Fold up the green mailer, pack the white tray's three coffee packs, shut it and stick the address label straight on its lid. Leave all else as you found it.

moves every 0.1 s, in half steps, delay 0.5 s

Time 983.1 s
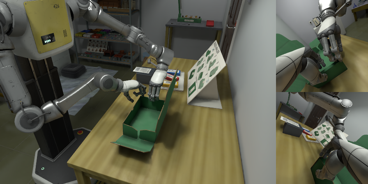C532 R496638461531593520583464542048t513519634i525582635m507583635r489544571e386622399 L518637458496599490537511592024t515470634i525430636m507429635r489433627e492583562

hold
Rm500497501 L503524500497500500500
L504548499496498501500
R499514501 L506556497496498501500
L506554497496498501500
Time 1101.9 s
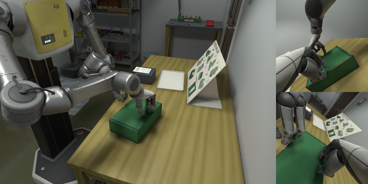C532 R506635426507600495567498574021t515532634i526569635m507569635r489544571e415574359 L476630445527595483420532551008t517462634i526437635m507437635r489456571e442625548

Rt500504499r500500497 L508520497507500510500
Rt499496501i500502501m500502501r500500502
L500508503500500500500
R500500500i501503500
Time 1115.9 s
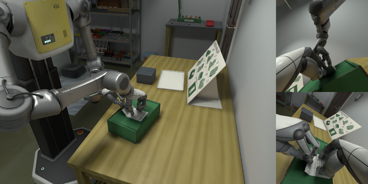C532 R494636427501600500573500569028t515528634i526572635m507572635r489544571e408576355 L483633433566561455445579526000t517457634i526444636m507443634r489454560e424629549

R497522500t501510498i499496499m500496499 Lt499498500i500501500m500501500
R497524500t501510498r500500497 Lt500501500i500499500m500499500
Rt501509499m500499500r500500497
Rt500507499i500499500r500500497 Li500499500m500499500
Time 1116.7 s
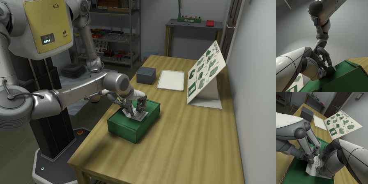C532 R494636427500600499573501569024t515529633i525569634m507568634r489544568e409576355 L483633433566561455445579526000t517458634i526444636m507442634r489454560e424629549

Rt500503500i500503501r500500501 L492498509t499507499r500501506
Rm500503501r500500502 L489496509m500498501r500501506
Rt500502500r500499503 L486496509r500501505
Rt500501500m500503501r500499503 L485496510t500499500i499500500r500501504
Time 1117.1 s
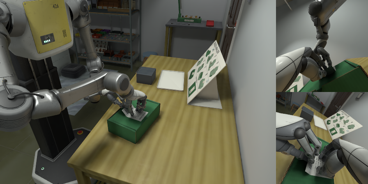C532 R494636427500600499573501569023t515529633i525568634m507568634r489545564e409576355 L483633433566561455445579526005t517461634i526441636m507439634r489454560e424629549

Ri501503501 L483494512t500499500
Rr500500502 L483494512t500498500
Rt500502500i500503501m500502501
Rt500503500i500502501m500501501 L490496504t500498499
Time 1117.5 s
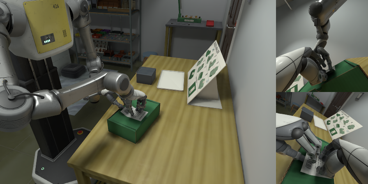C532 R494636428500600500573500569023t515529634i525568634m507569634r489545565e409576355 L482633434566560455445579526020t515470634i526433636m507434635r489455568e423629550

Rr500500499 Lt500498500
Rr500500498 Lt500498500
Rt500502500
Rt500501501i500503501m500501501
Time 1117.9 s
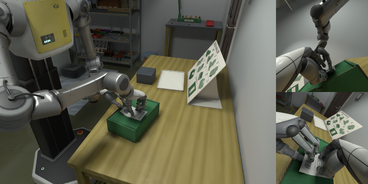C532 R494636428500600500573500569023t515530633i526568634m507570634r489544568e409576356 L480633435566560455445580526019t515469635i525433636m507434635r489456571e422629551

Rm500502501
Rt500500501r500500501 L501500499
Rr500500502
hold
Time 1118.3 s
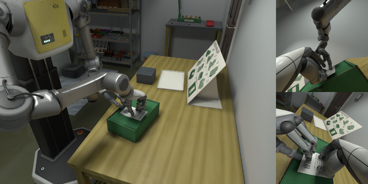C532 R494636428500600500573500569023t515530633i525569635m507570634r489544567e409576356 L479633436566561455445579526016t516466634i525433636m507434635r489456571e421629551

L501500501
Rr500500501
Rt500498501i500503501m500502501 L492498506t499504500i500496500m500496500
Rt499497501i500505501m500503501r500500502 L475496512499498501500
Rt499495501i500506501m500505501 L464494520
Ri500506501r500500502 L461494523t500501500
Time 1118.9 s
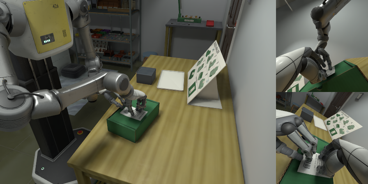C532 R494636428500600500573500569023t515531634i525569635m507570634r489544568e409576356 L479633435566561455445579526016t516466634i525433636m507434635r489456571e421629551

R487512504t499494501i500507501m500506502 L464494523
R469492517500498500500t499492501i501508501 L464494523
R454484530t499492501i501508501m501505502 L471494519
R450488532t500497500i500502500m501503500 L482496510
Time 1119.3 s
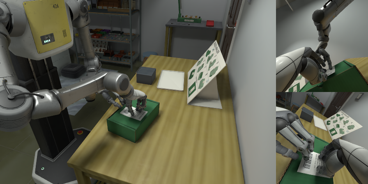C532 R494636428500600500573500569023t515531634i525570635m507571634r489544570e409576356 L474632438566561455444579525023t515469634i525429636m507430635r489456571e417629553

R461504523t500501500i500499500m500499499
R483522512i500498500
R496524504i500498500
Rt500501500
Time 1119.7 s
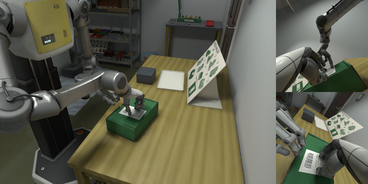C532 R489635431500600500572500569037t514524635i526578636m507577636r489544571e406578355 L467631442566561455444579525024t515470634i525429636m507430635r489456571e412628558

Rt500502500
hold
Rm500500501
Rt501503500
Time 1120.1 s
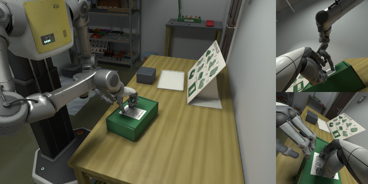C532 R484636434501600500572500569036t514524634i526576635m507576635r489544571e404581355 L466630443566561455444579525024t515470634i525429636m507430635r489456571e411628558

Rt501503499i500499500
Rt501504499
hold
Rm500501501 L497498503
hold
Rm501502501
hold
Rt500502500
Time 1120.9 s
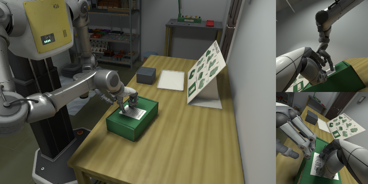C532 R484636434501600500572499569033t515526634i525575635m507575635r489544571e403581355 L466631443566561455444579525024t515470634i525429636m507430635r489456571e411628558

R499508499t500499500i500502500m500505501 L499496507t500501500i500499500m500498500
R497482497t499495500i500506500m500509501 L495480537t499505500i500495500m500494500e502492535
R494452494t498490500i500511499m500514501 L493464571t499508500i500492500m500491500
R476434479t498488500i500511500m500511500 L491454586t498510500i500490500m500490500
R451438456m500505499 L491456581t498511500i500489500m500490500
R432448435 L492472548t498510500i500490500m500491500
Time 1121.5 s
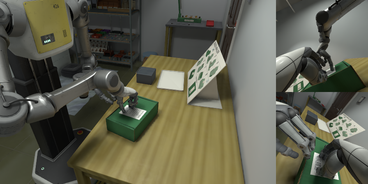C532 R484636434501600500572499569033t515526634i526576635m507575635r489544571e403581355 L466630443566561455444579525024t515470634i525429636m507429635r489456571e411628559

R424458423
R422464419
R428466425
R454478455
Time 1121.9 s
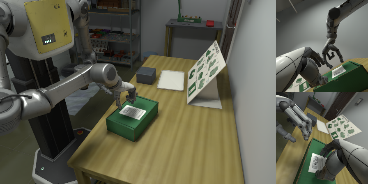C532 R479625429500600500572500569058t513514634i526588635m507589635r489544571e399573348 L464622460565561455444579525047t513481634i525417636m507417635r489456571e409623575

R483492489
hold
hold
hold
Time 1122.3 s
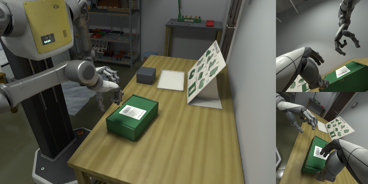C532 R463616412501600500572499569060t512513634i526589635m507589635r489544571e378559337 L464621461566561455444579525059t512487634i525411636m507412635r489456571e409622577

hold
hold
hold
hold
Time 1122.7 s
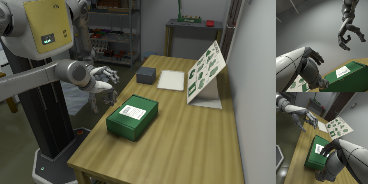C532 R461616410500600500572500569060t512513634i526589635m507589635r489544571e376557336 L464621461566561455444579525059t512487634i525411636m507411635r489456571e409622577

hold
hold
hold
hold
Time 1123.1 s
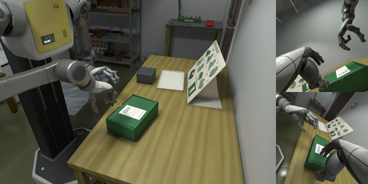C532 R461616410500600500572500569060t512513634i526589635m507589635r489544571e376557336 L464621461566561455444579525059t512487634i525411636m507411635r489456571e409622577

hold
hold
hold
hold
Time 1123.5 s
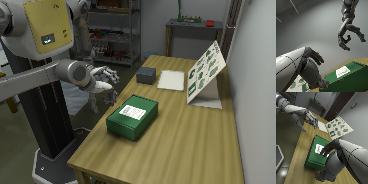C532 R461616410500600500572500569060t512513634i526589635m507589635r489544571e376557336 L464621461566561455444579525059t512487634i525411636m507411635r489456571e409622577

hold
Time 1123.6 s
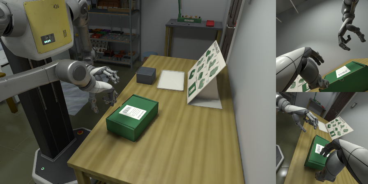C532 R461616410500600500572500569060t512513634i526589635m507589635r489544571e376557336 L464621461566561455444579525059t512487634i525411636m507411635r489456571e409622577

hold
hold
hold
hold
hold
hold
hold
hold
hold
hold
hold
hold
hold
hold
R499498501
done
